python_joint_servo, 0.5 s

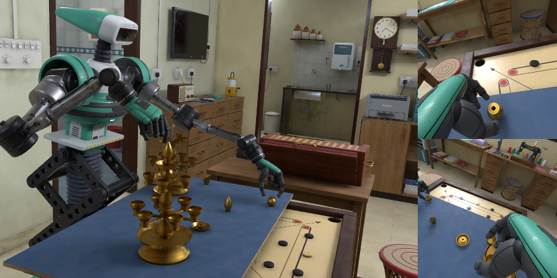R joints 15 59 18 124 74 -84 33, 457 -301 334, 0 37 -93, 100 0 0, 28, tips 15 17 124, 15 77 126, 6 43 74, -10 40 66, -21 39 59. L joints 62 16 -50 47 35 -44 50, 730 134 80, 10 -34 -93, -96 -29 0, 26, tips 15 -18 124, 16 -76 125, 6 -43 74, -10 -40 66, -21 -39 59. Torso joints 226. Base. Camera 1032 -1377 581, -35 92 -20, 93 36 6
right.servo_j([0.256, 1.026, 0.309, 2.161, 1.295, -1.464, 0.572])
right.gripper.move(0.028)
right.move_thumb(0.015, 0.017, 0.124)
right.move_index(0.015, 0.077, 0.126)
right.move_middle(0.006, 0.043, 0.074)
right.move_ring(-0.010, 0.040, 0.066)
right.move_little(-0.021, 0.039, 0.059)
left.servo_j([1.085, 0.277, -0.875, 0.822, 0.609, -0.763, 0.877])
left.gripper.move(0.026)
left.move_thumb(0.015, -0.018, 0.124)
left.move_index(0.016, -0.076, 0.125)
left.move_middle(0.006, -0.043, 0.074)
left.move_ring(-0.010, -0.040, 0.066)
left.move_little(-0.021, -0.039, 0.059)
torso.move(0.226)
base.move(0.000, 0.000, 0.000)

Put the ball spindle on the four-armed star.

right.move_middle(0.006, 0.044, 0.073)
right.move_little(-0.021, 0.040, 0.059)
left.servo_j([1.087, 0.210, -0.883, 0.709, 0.543, -0.699, 0.934])
left.gripper.move(0.018)
left.move_thumb(0.015, -0.026, 0.125)
left.move_index(0.015, -0.074, 0.126)
left.move_middle(0.006, -0.043, 0.075)
left.move_little(-0.021, -0.040, 0.059)
